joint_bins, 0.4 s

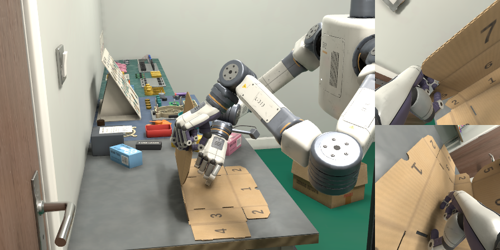R joints 38 38 -65 114 40 -54 -19, 473 -40 1, 37 -6 -93, 18 98 1, 31, tips 14 15 107, 16 79 108, 6 43 74, -10 40 66, -21 39 60. L joints 52 42 -50 121 35 -93 56, 542 163 168, 7 0 -100, -100 1 -7, 0, tips 18 -40 106, 19 -55 106, 6 -45 62, -10 -42 56, -22 -42 50. Torso joints 682. Base. Camera 644 1303 582, -8 -95 -28, -100 9 -2

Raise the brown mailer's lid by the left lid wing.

128 128 128 128 128 128 128 81 128 128 128 128 127 128 128 128 128 128 128 128 128 128 128 146 104 127 66 145 132 99 0 126 146 139 125 113 135 128 128 128 128 128 128 128 128 128 128 128 128 128
